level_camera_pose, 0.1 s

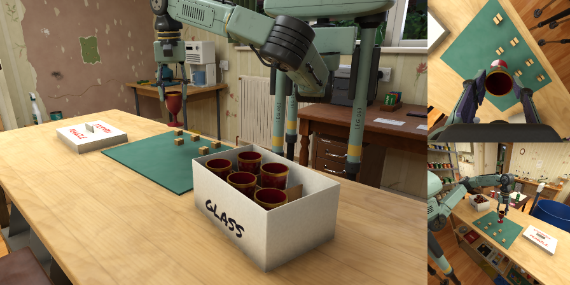R -124 166 898, 0 100 0, 100 0 5, 50. Base. Camera 1208, -1 34 94, 100 3 0
R469542475500600500600500505050 B500500500

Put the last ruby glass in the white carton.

R476539463500600500600500502045
